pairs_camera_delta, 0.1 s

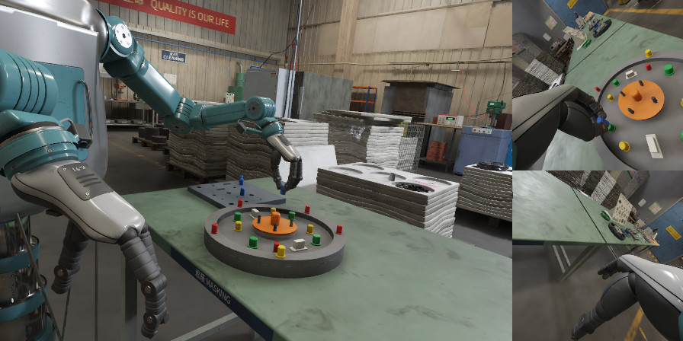R -148 126 323, -9 97 21, 94 15 -31, 96, tips 15 -12 123, 21 106 124, 4 106 125. L 72 41 880, -9 97 22, -83 -20 52, 5, tips 15 -39 124, 24 -59 125, 6 -57 125. Base. Camera 342, 9 -97 -21

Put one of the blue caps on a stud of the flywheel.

R: position x=+0 y=+0 z=+0 rotation rx=+0.1 ry=+0.0 rz=+0.0 | L: position x=+6 y=+12 z=-52 rotation rx=-1.2 ry=+8.2 rz=+1.9 grip=-5 thumb thumb_x=+1 thumb_y=-12 thumb_z=-4 index index_x=-2 index_y=+7 index_z=-3 middle middle_x=+0 middle_y=+6 middle_z=-2 | base forward=+0 left=+0 turn_left=+0.0
